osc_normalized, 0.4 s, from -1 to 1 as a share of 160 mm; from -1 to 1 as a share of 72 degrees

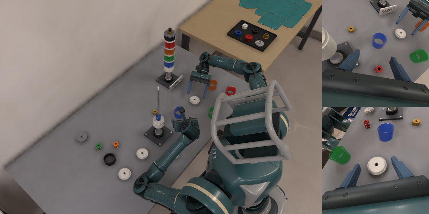R 459 -351 43, -28 77 -57, 94 34 0, 80. L 392 -127 94, 56 -49 -67, -66 -75 0, 78. Base. Camera -38 552 1239, 39 -47 -79, -77 -64 0

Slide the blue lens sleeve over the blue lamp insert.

[-0.001, -0.002, -0.001, 0.000, 0.000, 0.000, -0.45, 0.294, -0.362, -0.148, 0.001, 0.002, 0.126, -0.42, 0.000, 0.000, 0.000]
